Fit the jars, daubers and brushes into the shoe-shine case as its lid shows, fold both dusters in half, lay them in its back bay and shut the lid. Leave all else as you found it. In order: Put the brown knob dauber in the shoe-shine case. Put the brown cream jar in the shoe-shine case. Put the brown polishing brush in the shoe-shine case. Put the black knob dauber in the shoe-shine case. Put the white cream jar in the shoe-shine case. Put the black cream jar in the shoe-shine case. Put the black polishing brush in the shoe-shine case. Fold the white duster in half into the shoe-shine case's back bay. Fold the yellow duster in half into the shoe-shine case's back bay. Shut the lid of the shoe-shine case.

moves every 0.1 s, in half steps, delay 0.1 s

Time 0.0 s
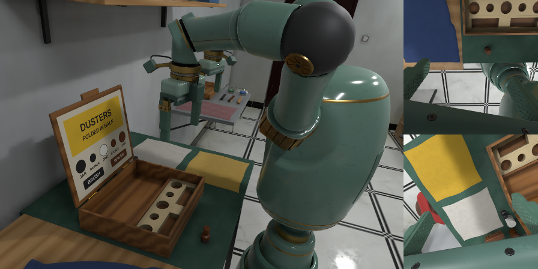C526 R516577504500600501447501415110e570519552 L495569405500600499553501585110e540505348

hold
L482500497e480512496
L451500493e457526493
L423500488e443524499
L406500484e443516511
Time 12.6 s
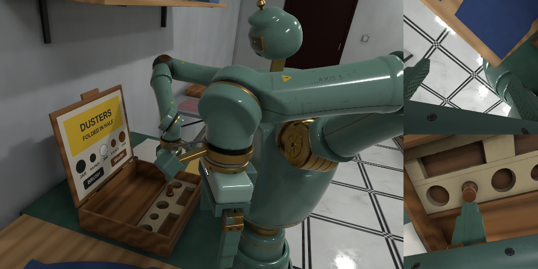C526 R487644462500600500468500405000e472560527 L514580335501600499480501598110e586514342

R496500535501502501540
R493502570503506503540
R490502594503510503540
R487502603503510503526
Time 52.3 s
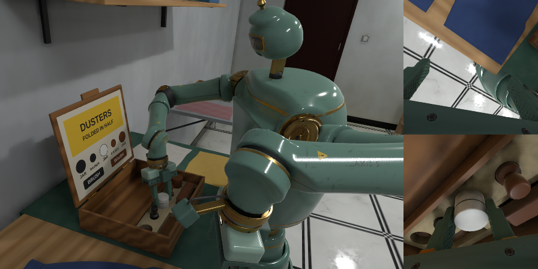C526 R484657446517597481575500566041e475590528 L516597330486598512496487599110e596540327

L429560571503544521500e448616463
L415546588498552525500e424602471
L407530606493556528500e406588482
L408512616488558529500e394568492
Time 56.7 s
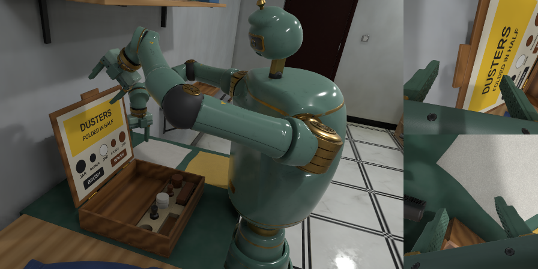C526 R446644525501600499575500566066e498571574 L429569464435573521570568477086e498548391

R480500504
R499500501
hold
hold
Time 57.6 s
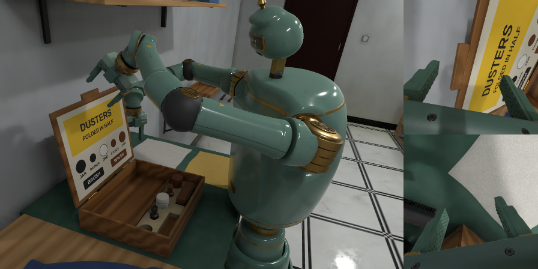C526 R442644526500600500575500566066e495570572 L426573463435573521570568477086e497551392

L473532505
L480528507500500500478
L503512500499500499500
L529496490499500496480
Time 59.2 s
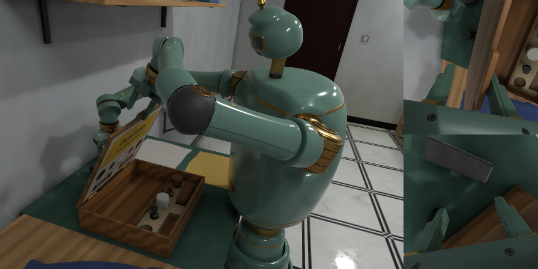C526 R428646486500600500575500566066e475574538 L461582451460591514586542471044e502544375

R469504410 L577556472496500490500
R475502426 L569558476496500490500
R484502458 L558556481496500490500
R494500487 L545548484496500493500
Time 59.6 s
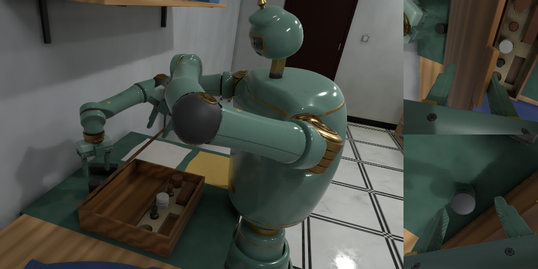C526 R421647467500600500575500566066e472577516 L477593445466593511589536470044e504545368

L533538489498500494500
L526530493
R500500500500500500500 L514518495
hold
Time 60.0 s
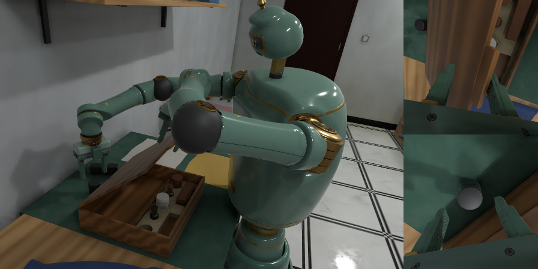C526 R420647465500600500575500566066e472577514 L485602443470595510590532470044e504548366

L500500500499500499500
hold
hold
L499498501
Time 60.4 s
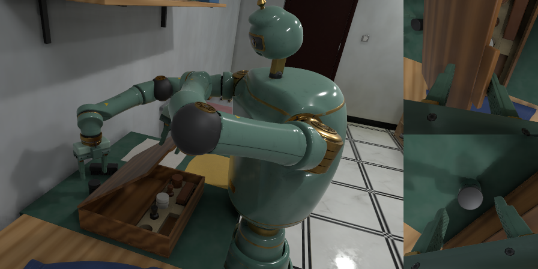C526 R420647465500600500575500566066e472577514 L486603442471595510590531470044e504548365

hold
R500498503
hold
hold
R500500500
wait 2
R500526500
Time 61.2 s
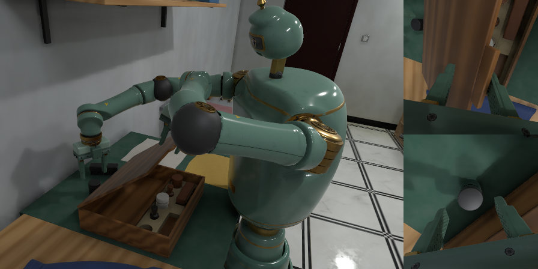C526 R420647465500600500575500566066e472577514 L486603442471595510590531470044e504548366

R500554500
R500564500
R500554500
R500536500
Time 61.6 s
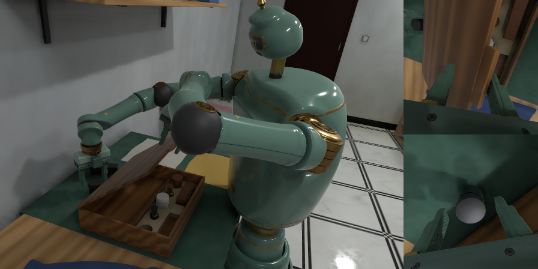C526 R420658465500600500575500566066e473582511 L486603442471595510590531470044e504548366

R500516500500500500460
R500506500500500500460
R500504500500500500460
R500502500500500500460
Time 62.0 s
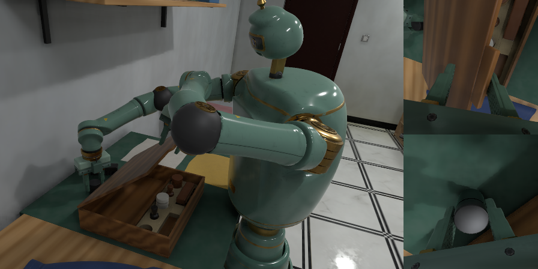C526 R420662465500600500575500566041e474586509 L486602442471595510590531470044e504548366

R500498500
R500486500
R500468500
R501444501
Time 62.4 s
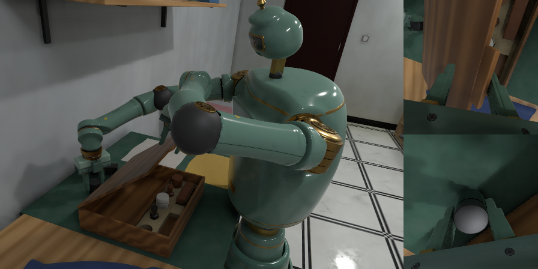C526 R420660465500600500575500566041e473585509 L486603442471595510590530470044e504548366

R501432501
R501452501500500500500
hold
hold
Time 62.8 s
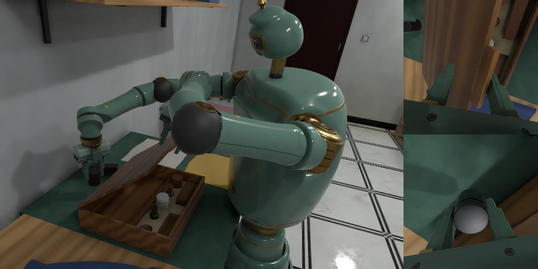C526 R420650465500600500575500566041e472578513 L486602442471595510590531470044e504548366

R500498500
R500496506 L499496501
R505494533500502500500 L488484505501500501500
R510490566500504500500 L478470509501500504500
R514486592500506500500 L467458514501500504500
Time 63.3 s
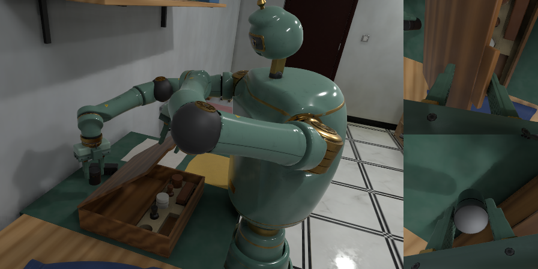C526 R420649468500600500575500566041e472578516 L485601443471595510590531470044e504548366

R516486606500506500500 L456450517502500506500
R517486610500506500500 L445444519502500509500
R519486609499506499500 L436440524502500509500
R527484607500506497500 L428440527504500510500
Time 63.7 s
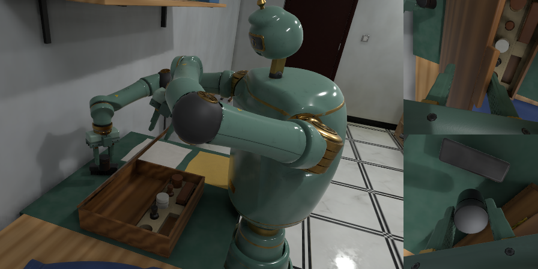C526 R423647489499600500578501562041e475575538 L476591446467594511589535471044e504544369

R539484602501506499500 L422446529505500512500
R555482590501508499500 L420456531506500516500
R572482575500508500500 L419468529506500519500
R590484557500508500500 L420480528506500519500
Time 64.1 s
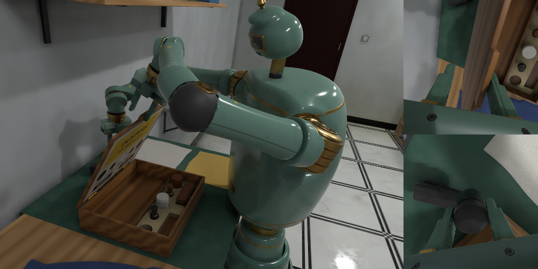C526 R433643512499600500582501558041e487571563 L456579452458590514585544472044e501543379

R600484537500506497500 L425490527507500517504
R608484522500506497500 L425496527506500519500
R610486512500506497500 L425500527506500519508
R610486510500506497500 L426506528507500517500
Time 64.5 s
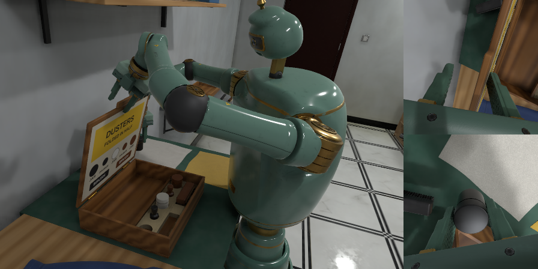C526 R452640519499600500584501554041e498570574 L442577457449584517580554473048e499547384

R607486509500506497500 L430510527507500517507
R597488507501506499500 L438514523506500516500
R579490505501504499500 L448514519505500514500
R547494501 L458512516505500512500
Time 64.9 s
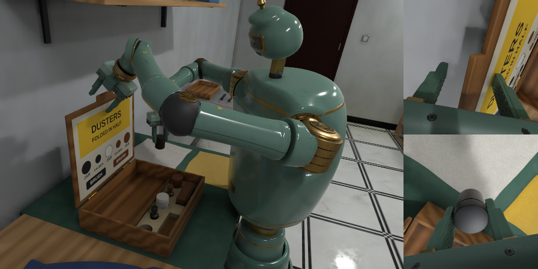C526 R476637521499600500587501550041e512570584 L425580463439577520573564476063e496554393

R517496501 L468508512504500510500
L481506506
hold
hold
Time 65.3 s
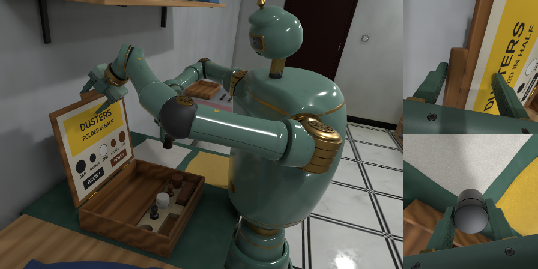C526 R479637522500600501587500550041e513570585 L419582464435573521570568477063e496556396

hold
hold
hold
R499500466500504500500e467494484
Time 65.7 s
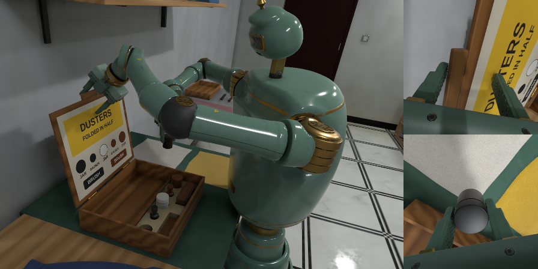C526 R479637522500600501587500550041e513570585 L419582464435573521569568477063e496556396

R497500428500508500500
R495498403500508500500
R494498393500508500500
R494496391499508501500
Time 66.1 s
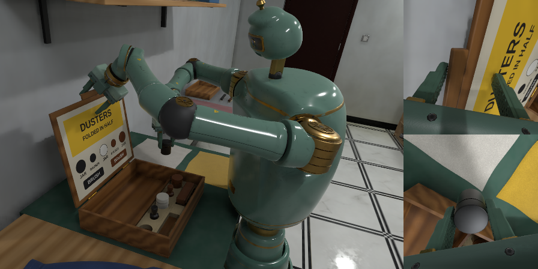C526 R479637506500600501589499545041e501570577 L419582464435573521569568477063e496557396

R495498389497510500500
R495498389497510500500e429508402
R494498388499510501500e437506396
R494498388499510501500e447508392
